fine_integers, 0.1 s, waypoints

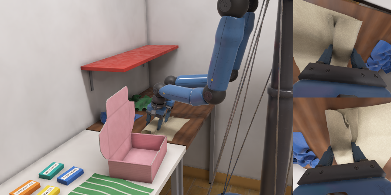R 499 -54 27, 25 11 -96, -97 -1 -25, 56. L 498 58 27, 25 -10 -96, 97 1 26, 57. Base. Camera -91 1332 642, 42 -86 -31, -90 -42 -5
49889,-5385,2690,-20598,20165,-1551,5638,49791,5794,2714,20461,20314,1608,5671,0,0,0

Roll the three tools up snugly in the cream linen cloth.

49495,-5399,3266,-19743,19173,-3161,5254,49370,5792,3313,19643,19181,3191,5291,-8,-31,0
